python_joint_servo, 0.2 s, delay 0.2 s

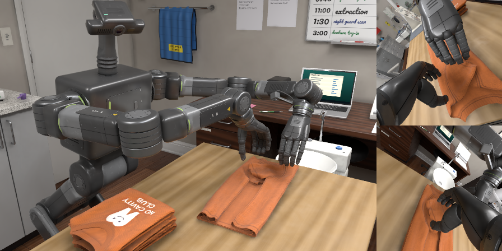R joints 99 3 -87 79 94 -56 -7, 469 176 87, 3 0 -100, 14 99 0, 56, tips 15 12 124, 21 82 125, 4 82 126, -12 82 121, -27 85 109. L joints 89 43 -72 64 114 -85 -64, 567 244 69, -5 -1 -100, -8 100 0, 56, tips 15 -11 124, 21 -82 125, 4 -82 125, -12 -83 121, -28 -85 109. Torso joints 224. Base. Camera 882 -752 543, -54 77 -34, 82 57 -2
right.servo_j([1.722, 0.050, -1.517, 1.380, 1.641, -0.984, -0.115])
right.gripper.move(0.056)
right.move_thumb(0.015, 0.012, 0.124)
right.move_index(0.021, 0.082, 0.125)
right.move_middle(0.004, 0.082, 0.126)
right.move_ring(-0.012, 0.082, 0.121)
right.move_little(-0.027, 0.085, 0.109)
left.servo_j([1.545, 0.746, -1.256, 1.122, 1.987, -1.486, -1.109])
left.gripper.move(0.056)
left.move_thumb(0.015, -0.011, 0.124)
left.move_index(0.021, -0.082, 0.125)
left.move_middle(0.004, -0.082, 0.125)
left.move_ring(-0.012, -0.083, 0.121)
left.move_little(-0.028, -0.085, 0.109)
torso.move(0.224)
base.move(0.000, 0.000, 0.000)

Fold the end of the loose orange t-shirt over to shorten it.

right.servo_j([1.669, -0.073, -1.472, 1.216, 1.715, -1.030, -0.377])
right.gripper.move(0.055)
right.move_middle(0.004, 0.082, 0.125)
right.move_ring(-0.012, 0.083, 0.121)
left.servo_j([1.529, 0.747, -1.255, 1.125, 1.982, -1.474, -1.114])
left.move_ring(-0.012, -0.082, 0.121)
left.move_little(-0.028, -0.084, 0.109)
